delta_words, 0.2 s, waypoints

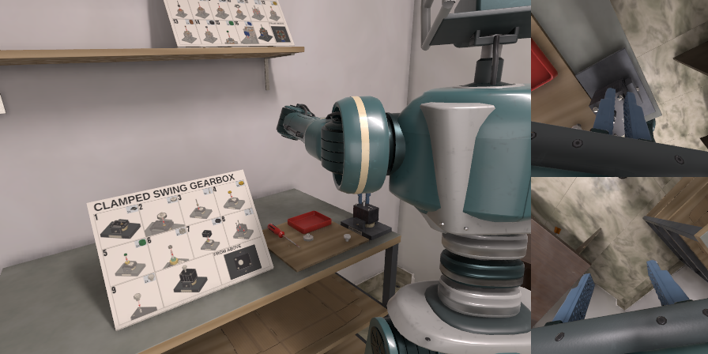R 619 352 913, 0 100 -1, -100 0 3, 70. L 318 433 1040, 0 100 1, 99 0 -17, 13. Base. Camera 530, -2 30 95, 100 6 0

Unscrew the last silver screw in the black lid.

R right 0 L right 1 down 1 cw 30 B500500500
